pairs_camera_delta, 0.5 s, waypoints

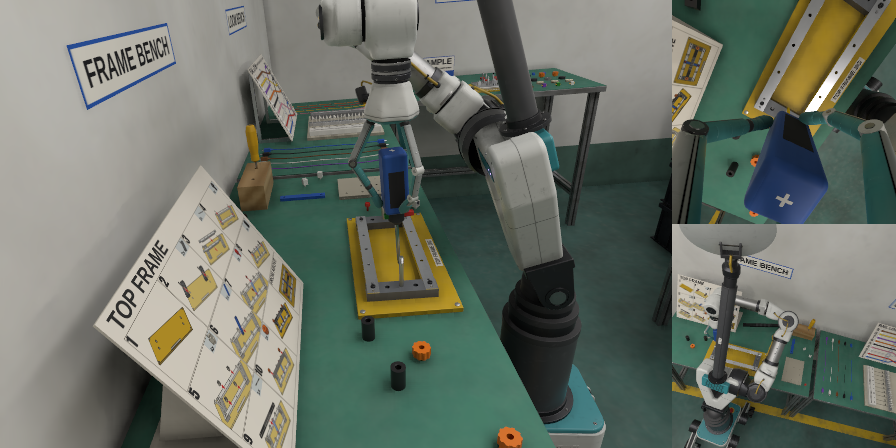R 97 -39 787, 7 89 46, 100 -7 0, 39, tips 0 -21 198, 24 13 199, -25 14 198. Base. Camera 510, -7 -89 -46

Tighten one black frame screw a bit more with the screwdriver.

position x=+48 y=+11 z=-13 rotation rx=+0.2 ry=+0.1 rz=-0.2 grip=-15 thumb thumb_x=-1 thumb_y=+2 thumb_z=+0 index index_x=-27 index_y=-6 index_z=-8 middle middle_x=+29 middle_y=-4 middle_z=-8 | base forward=+0 left=+0 turn_left=+0.0
